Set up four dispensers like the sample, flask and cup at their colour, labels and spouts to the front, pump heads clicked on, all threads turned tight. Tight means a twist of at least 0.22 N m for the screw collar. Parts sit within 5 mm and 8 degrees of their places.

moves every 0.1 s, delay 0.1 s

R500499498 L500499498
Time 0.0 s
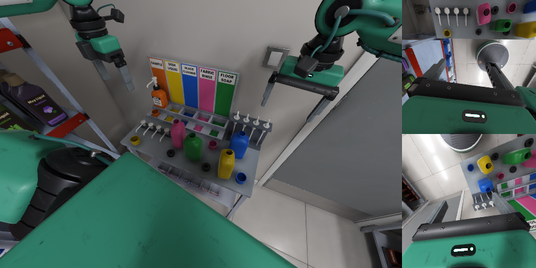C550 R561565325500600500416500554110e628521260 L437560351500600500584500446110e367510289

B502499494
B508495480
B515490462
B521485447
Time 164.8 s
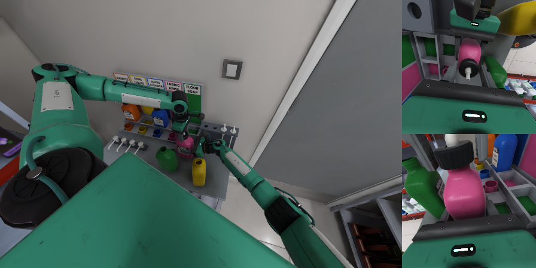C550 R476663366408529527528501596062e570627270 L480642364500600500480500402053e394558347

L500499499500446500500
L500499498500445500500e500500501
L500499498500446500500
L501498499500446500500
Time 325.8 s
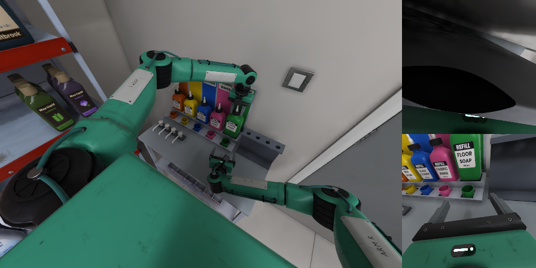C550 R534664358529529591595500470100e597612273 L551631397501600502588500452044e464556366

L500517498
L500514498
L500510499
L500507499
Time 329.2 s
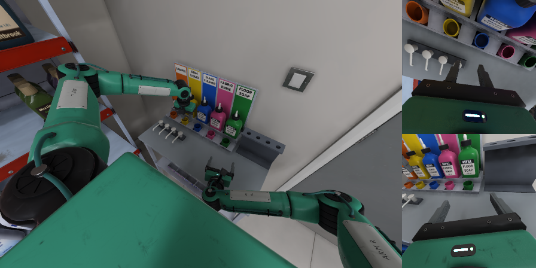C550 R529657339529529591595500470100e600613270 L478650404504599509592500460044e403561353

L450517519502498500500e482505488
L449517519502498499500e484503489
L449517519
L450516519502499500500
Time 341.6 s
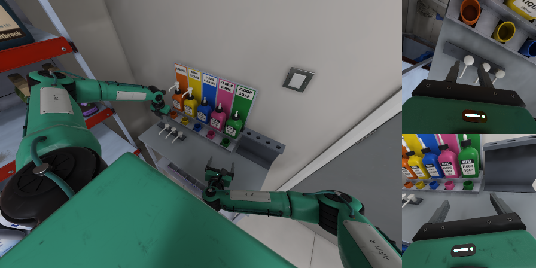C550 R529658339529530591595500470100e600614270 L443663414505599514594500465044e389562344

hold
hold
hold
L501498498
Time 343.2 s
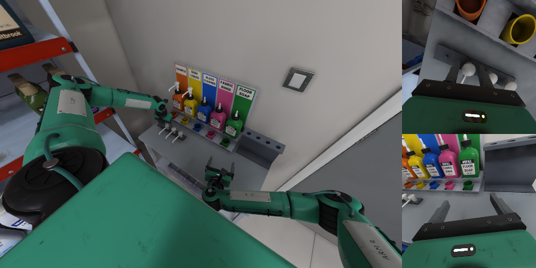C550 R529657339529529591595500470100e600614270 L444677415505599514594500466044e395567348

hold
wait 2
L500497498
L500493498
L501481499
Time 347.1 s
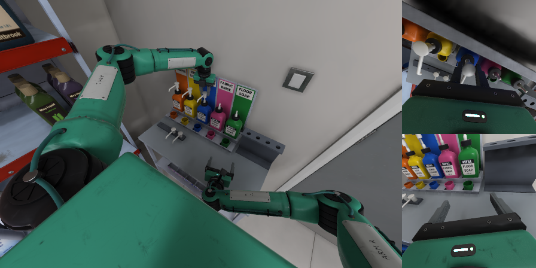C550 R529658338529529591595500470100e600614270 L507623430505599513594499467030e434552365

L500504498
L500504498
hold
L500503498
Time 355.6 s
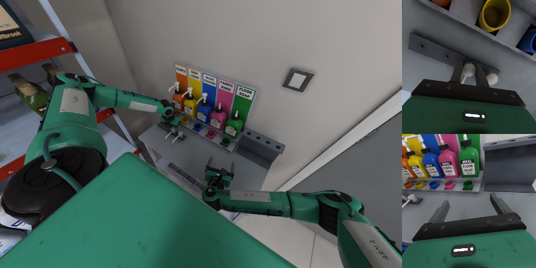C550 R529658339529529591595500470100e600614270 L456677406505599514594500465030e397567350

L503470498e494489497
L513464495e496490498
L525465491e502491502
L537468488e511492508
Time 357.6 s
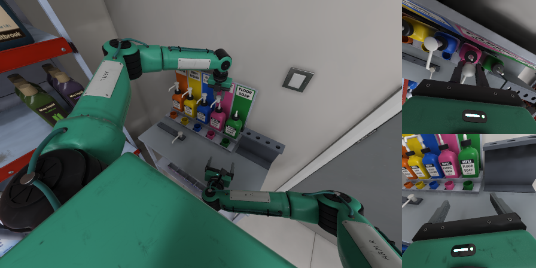C550 R528658339529529591595500470100e599614270 L526618412505599514593500464030e440548366

L505494502
hold
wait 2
L500499498
hold
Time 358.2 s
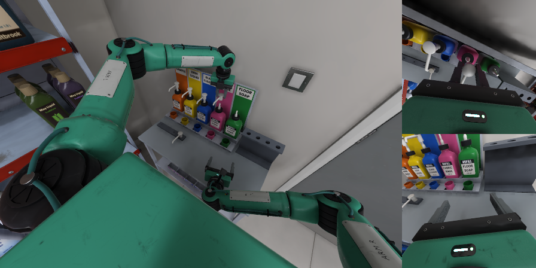C550 R528658339529529591595500470100e599614270 L529616414505599514593500464030e444548366

hold
L500507498499499500500
L499515498e505506501
L499516498e505505501
L500511499
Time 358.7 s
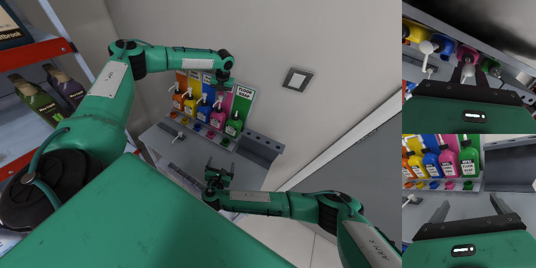C550 R528658339529529591595500470100e599614270 L529620414505599513594500465030e444548366

L500506499
L500503499
L501502500
L501502500
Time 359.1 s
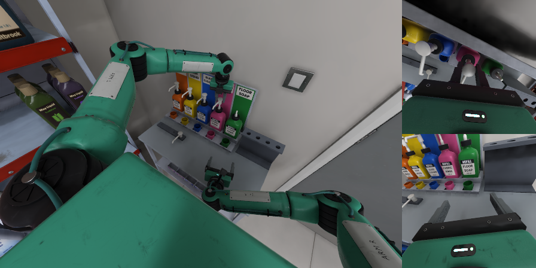C550 R528658339529529591595500470100e600614270 L529623414505599513594500465030e444550366

L501503499
L500504498
L500504498
hold
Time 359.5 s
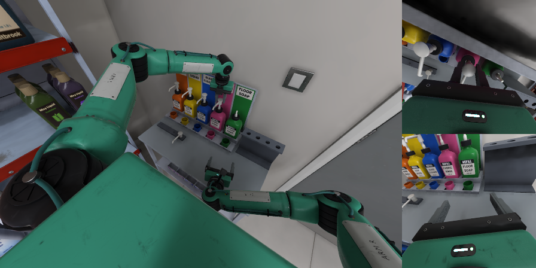C550 R528658339529529591595500470100e600614270 L529624415505599513594500465030e445551366

hold
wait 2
L500505498
L500508498
L500510498
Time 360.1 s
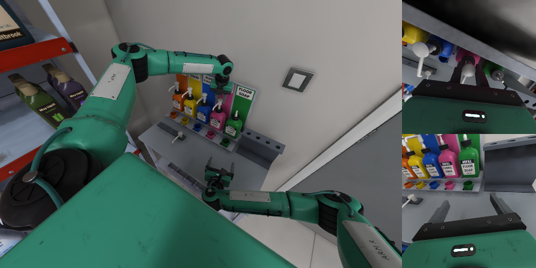C550 R528658339529529591595500470100e600614270 L529625415506599514594499465030e445551367

L500513498
L500514498
L500514498
L500515498
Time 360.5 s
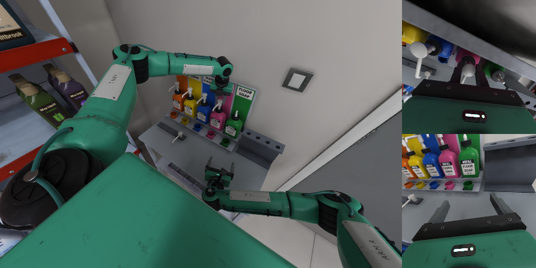C550 R529658339529529591595500470100e600614271 L529626415506599514594499465030e445552367

L500517498
hold
L500516498
L500511498
L500505498
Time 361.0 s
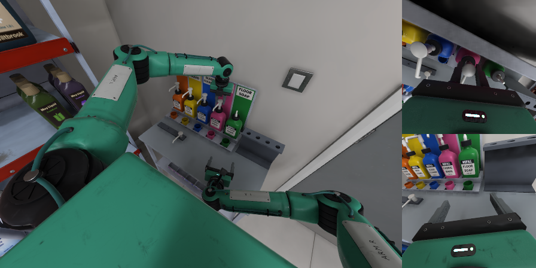C549 R529658340529529591595500470100e600614272 L530626416506599514594499465030e446552368

L500501498
L500497498499500500500
hold
L500496497
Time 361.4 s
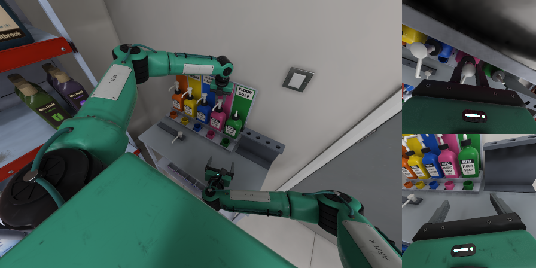C550 R528658339529530591595500470100e600614270 L529626415505599513594500465030e445552366

hold
hold
hold
hold
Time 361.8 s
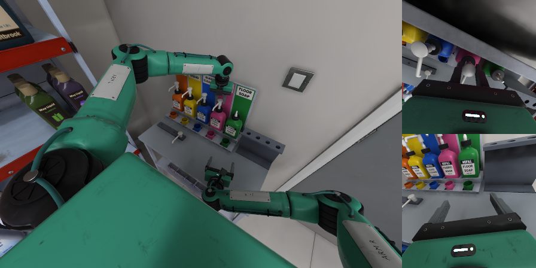C550 R528658339529529591595500470100e600614270 L529625414506599513594499465030e445552366

hold
L500500499
L501502500500500500522
L501502500
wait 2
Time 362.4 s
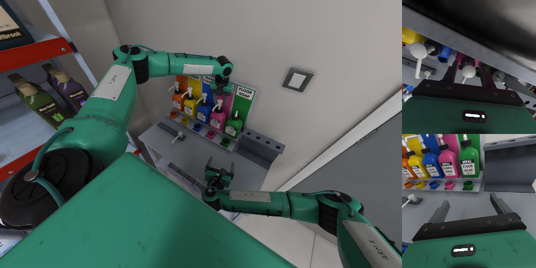C550 R528658339529529591595500470100e600614270 L529626415506599512594499465052e445552366

hold
L500497498
L499494498500500500504
L498482496e499489499
L496470493
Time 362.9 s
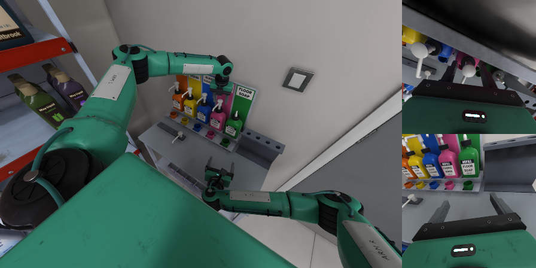C550 R528658338529529591595500470100e599614270 L529625415506599512594499465056e445552366

L490468487
L481476481
L472491474
L465504469500500501500
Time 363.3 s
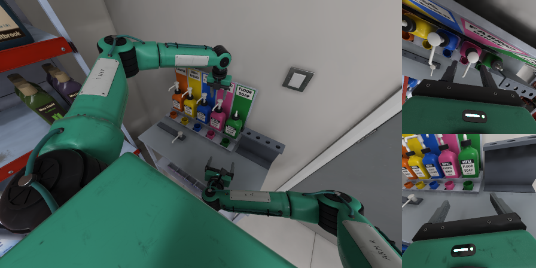C550 R528657339529529591595500470100e599614270 L523614409506599513594499465056e438546365

L461513467e458502490
L459516469
L456518475500500500500
L453518481
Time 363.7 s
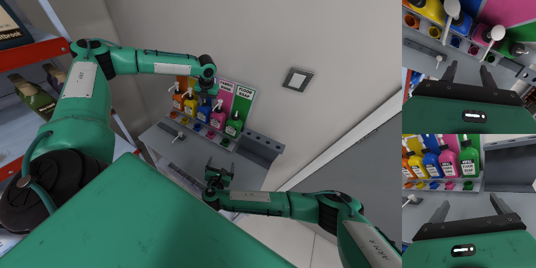C550 R529657339529529591595500470100e600614270 L507620397505599513594500465056e420547361

L451518489
L451518496
L450518503
L452519506e470508481
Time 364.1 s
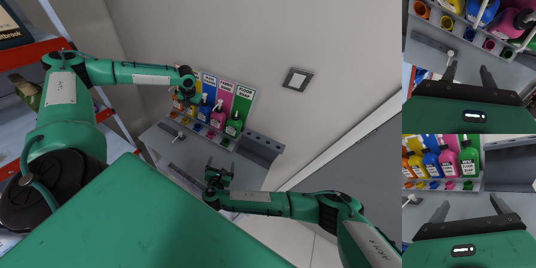C550 R529658339529529591595500470100e600614270 L487628394505599513594500465056e402552353

L458527506e478508485
L466536505501500501500e486509490
L478545503e497510498
L487549502
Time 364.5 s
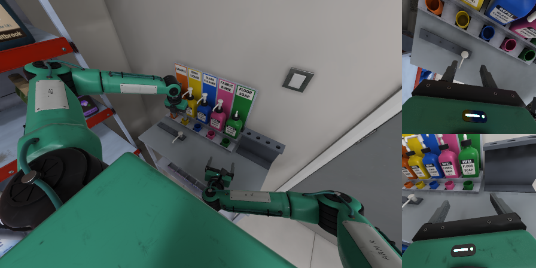C550 R529658339529529591595500470100e600614270 L472639396505599513594500465056e392556346

L495549500
L498547499
L500538498
L500527498
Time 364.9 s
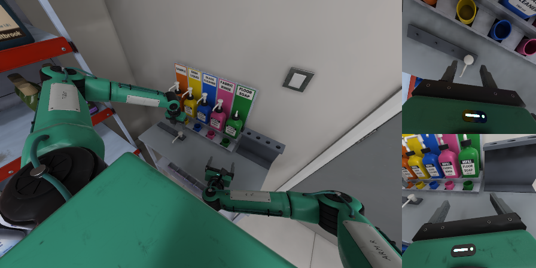C550 R529657339529529591595500470100e600614270 L468661397504599513594501465056e395561348

L501513498
hold
L500498500
hold
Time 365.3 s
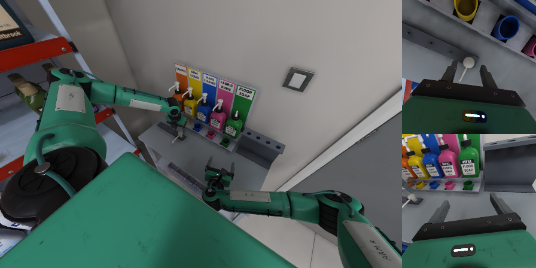C550 R529657339529529591595500470100e600614270 L468667397504599514594501465056e397563350

hold
hold
L501512500500501499500e508503505
L502523502e513505508
L502525501
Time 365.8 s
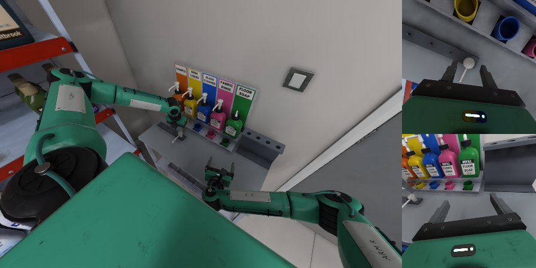C550 R529657339529529591595500470100e600614270 L468669397505599514594500465056e398563351

L501517500
L500508498
hold
hold
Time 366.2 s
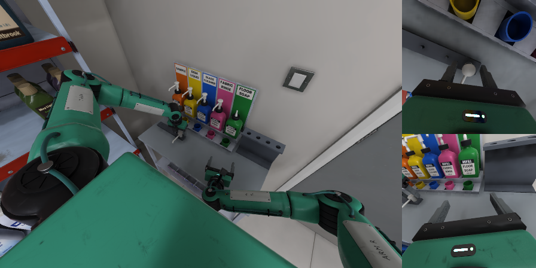C550 R529657339529530591595500470100e600614270 L468677398505599514594500465056e402566352

L500498499501500500465
hold
L500499499
hold
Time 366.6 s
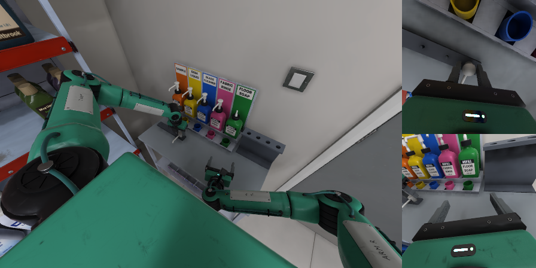C550 R529657339529529591595500470100e600614270 L468676398505599514594500465031e402566352

hold
L500498499
L500494499
L501481499
L504468498
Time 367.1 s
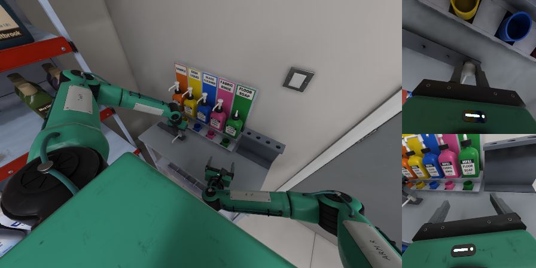C550 R529657339529529591595500470100e600614270 L468675398505599514593500465030e401565352

L517463495
L531465491
L543467488e521490513
L548468487e528490516
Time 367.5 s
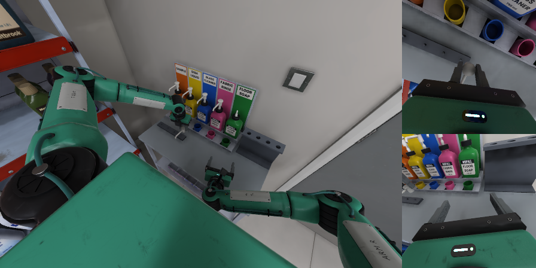C550 R529657339529529591595500470100e600614270 L477661396506599514594500465030e400562352

L550469487e529489516
L550470487
L549469487
L549469486
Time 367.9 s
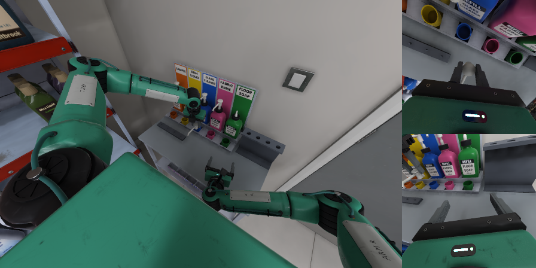C550 R529658339529529591595500470100e600614270 L495650392505599514594500465030e411558358

L549469488e538488513
L550468491e540488512
L550469495e544489511
L550469499e545490509
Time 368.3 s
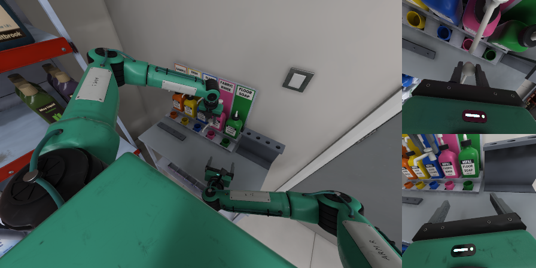C550 R529658339529529591595500470100e600614270 L515638387505599514593500465030e426553363

L550469505e547489507
L549470510e545489504
L547470515
L543473517
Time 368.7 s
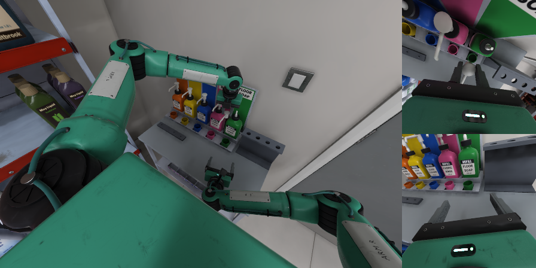C550 R528658339529529591595500470100e599614270 L538624390505599514593500464030e445548366

L533478516
L522485513
L511491508
L505495503
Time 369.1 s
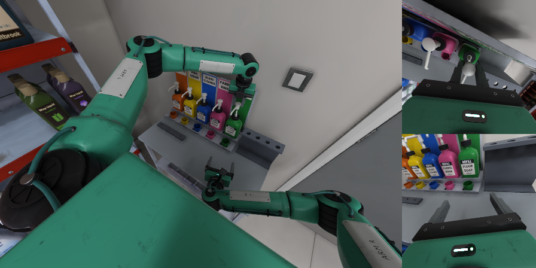C550 R528657339529529591595500470100e599614270 L550616397505599514593500464030e458546366

L502498500
hold
hold
hold
hold
